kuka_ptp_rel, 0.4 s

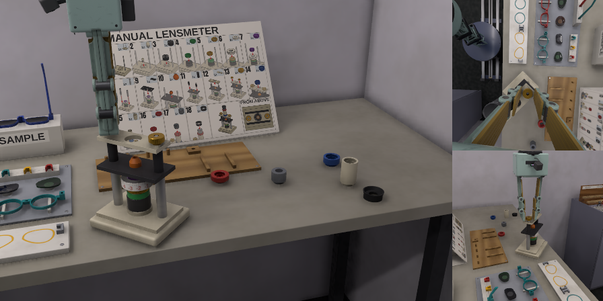R joints -31 32 112 0 36 63, 629 356 207, 0 0 -100, 54 84 0, 37. Torso joints 203. Base. Camera 194 -435 547, 61 67 -42, 74 -67 -1

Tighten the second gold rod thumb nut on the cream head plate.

PTP_REL {A1 -0.06, A2 0.02, A3 -0.14, A4 -0.08, A5 0.16, A6 -34.84}
